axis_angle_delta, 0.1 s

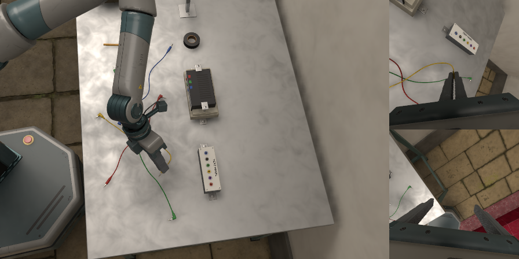R 693 -75 213, 0 0 -100, 0 -100 0, 128. L 586 287 76, 49 -8 -87, 85 -20 49, 6. Camera 748 31 1179, -12 35 -93, 85 53 8

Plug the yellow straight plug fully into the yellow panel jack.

right position: 0.0 -0.1 0.0; rotation: 0.70 -0.71 -0.07 0.1
left position: 4.4 3.5 0.6; rotation: 0.66 -0.62 -0.41 26.5; gripper: 0.0
